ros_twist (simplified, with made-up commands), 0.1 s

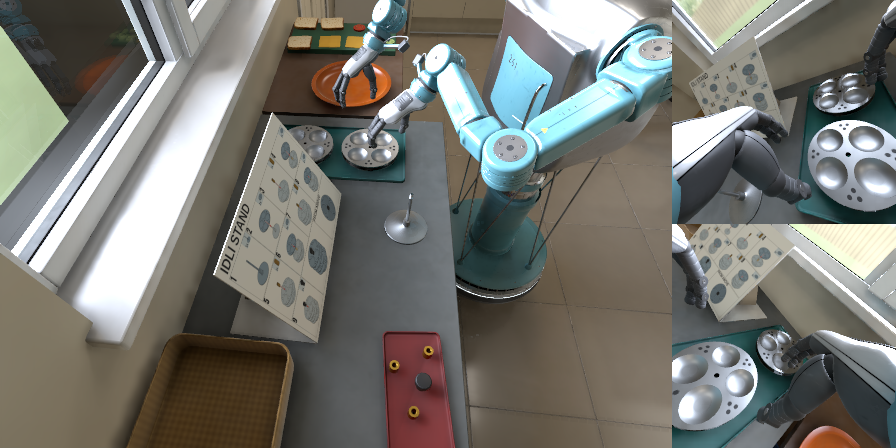R 513 -178 138, -1 16 -99, 99 10 0, 76, tips 15 1 124, 21 92 125, 4 92 125. L 484 -3 137, 5 -16 -99, -97 -26 -1, 76, tips 15 -1 124, 24 -92 125, 6 -92 125. Base. Camera 788 737 810, -12 -59 -80, -97 25 -3

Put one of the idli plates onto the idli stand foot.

right_twist: {linear: {x: 0.001, y: 0.001, z: -0.030}, angular: {x: 0.00, y: 0.00, z: 0.00}}
right_gripper: {position: 0.076}
right_thumb: {thumb_x: 0.000, thumb_y: 0.000, thumb_z: 0.000}
right_index: {index_x: 0.000, index_y: 0.000, index_z: 0.000}
right_middle: {middle_x: 0.000, middle_y: 0.000, middle_z: 0.000}
left_twist: {linear: {x: 0.000, y: -0.001, z: -0.030}, angular: {x: 0.00, y: 0.00, z: 0.00}}
left_gripper: {position: 0.076}
left_thumb: {thumb_x: 0.000, thumb_y: 0.000, thumb_z: 0.000}
left_index: {index_x: 0.000, index_y: 0.000, index_z: 0.000}
left_middle: {middle_x: 0.000, middle_y: 0.000, middle_z: 0.000}
cmd_vel: {linear: {x: 0.000, y: 0.000}, angular: {z: 0.00}}
